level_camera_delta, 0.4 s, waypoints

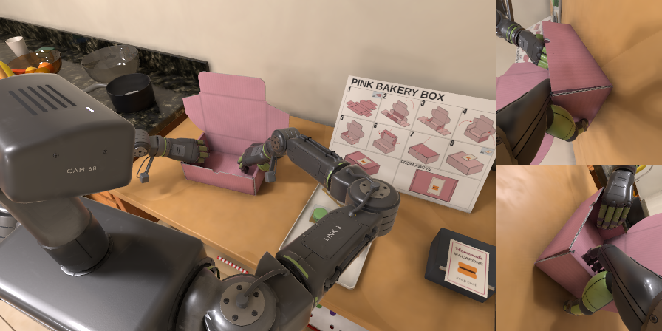R -16 696 687, 11 95 28, -94 1 34, 71, tips 15 3 124, 18 89 125, 4 89 125, -13 84 122, -27 86 109. L -220 684 767, 22 69 68, -95 0 31, 15, tips 14 -32 123, 21 -62 124, 4 -62 124, -12 -63 121, -27 -63 109. Base. Camera 714, -5 69 72, 100 7 0

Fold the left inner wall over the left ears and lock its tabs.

R501510498498500497499t500500500i502499501m500499500r500500500l500500500 L498510500498501501496t501498499i500499501m500500500r500502500l500500500 B500500500
